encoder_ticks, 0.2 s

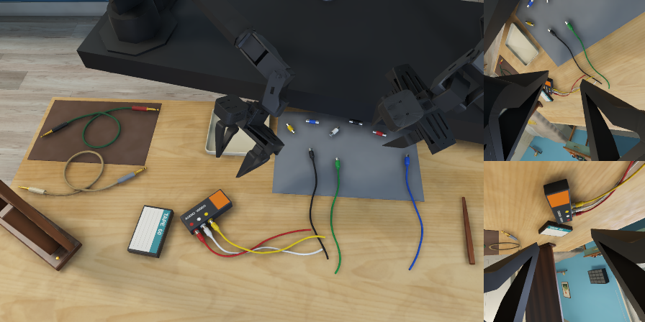R joints 63 47 65 -47 78 110, 430 -69 127, 61 -38 -70, 54 84 1, 64. L joints 30 0 115 32 53 -29, 349 203 218, 2 -50 -87, 68 65 -35, 40. Camera 835 154 824, -50 -24 -83, -31 95 -8
2762,2583,2786,1515,2940,3297,64,2390,2045,3357,2409,2650,1718,40

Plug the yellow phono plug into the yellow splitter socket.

done
